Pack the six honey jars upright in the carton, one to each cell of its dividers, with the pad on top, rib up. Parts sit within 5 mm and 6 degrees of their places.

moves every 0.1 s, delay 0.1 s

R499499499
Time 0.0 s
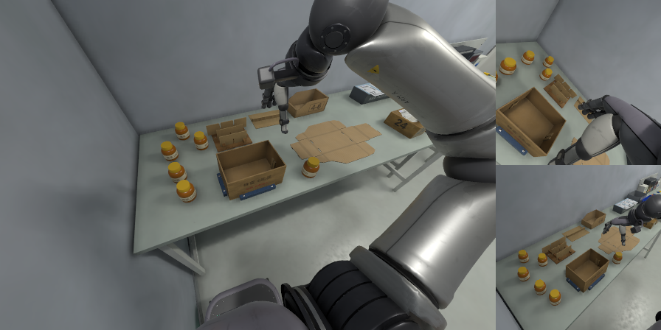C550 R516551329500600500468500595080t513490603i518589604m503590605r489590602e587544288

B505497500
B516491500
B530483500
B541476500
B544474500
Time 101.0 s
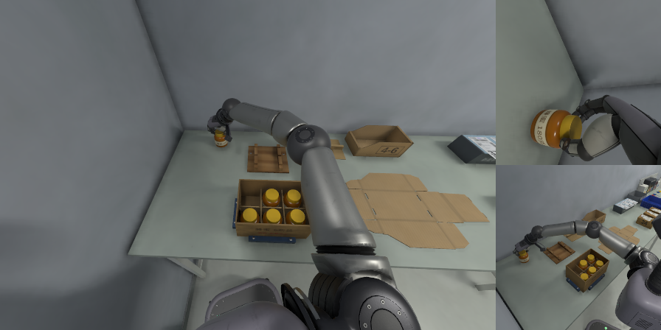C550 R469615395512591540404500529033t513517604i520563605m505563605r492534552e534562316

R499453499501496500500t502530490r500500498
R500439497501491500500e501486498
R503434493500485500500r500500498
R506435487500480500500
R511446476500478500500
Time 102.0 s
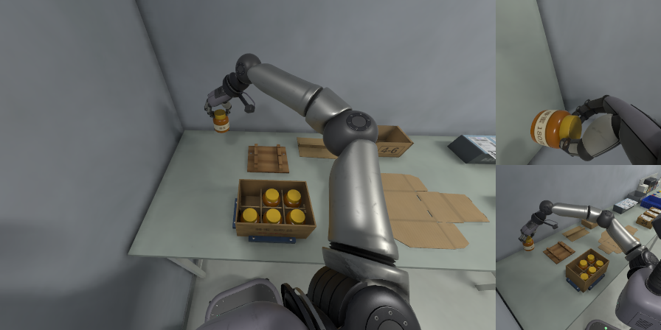C550 R478583375493590542402500483033t513517604i520563605m505563605r492535548e555552311

R528502432499478500500
R528502432499478500500
R528503432499478500500
R529502432499477500500
R529503432499477499500
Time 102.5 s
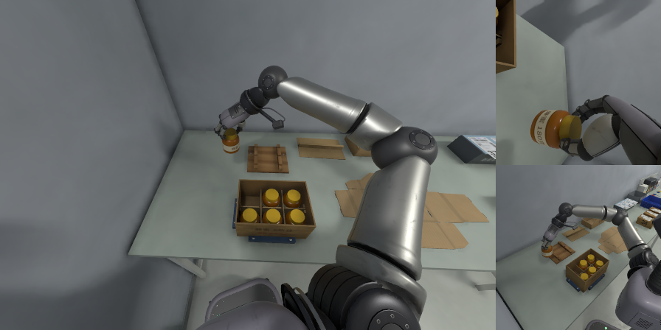C550 R488584352481590539410500456033t513517604i520563605m505563605r491536547e573555305

R528502433499477499500
R527503433499477499500
R526503436499478500500
R523502445499481500500
R518502456499486500500
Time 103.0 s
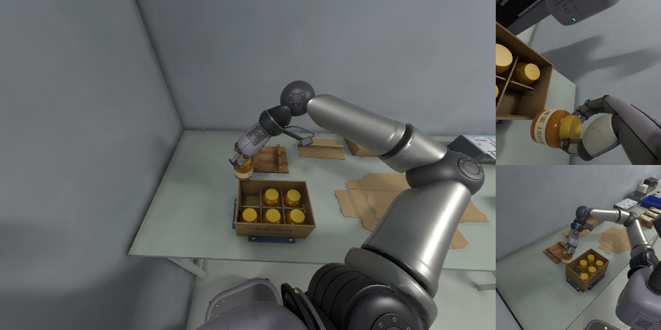C550 R499585325471590531428501430033t513517604i520563605m505563605r491536547e587560295

R511501472499491499500
hold
Rt501530489
hold
hold
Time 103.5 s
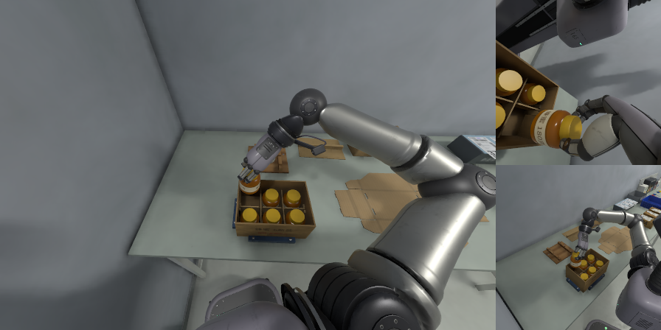C550 R503585316468591527436501423033t512517604i520563605m505563605r491536547e592562290

hold
hold
R498500499
hold
hold
hold
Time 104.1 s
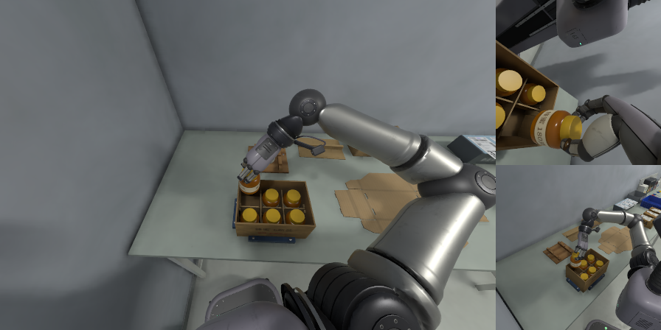C550 R503586316468591527436500423033t512517604i520563605m505563605r491536547e592562290

hold
R501512500499500500500
R502525501498500499500
R502538501
R501543500e504516498
R500544500
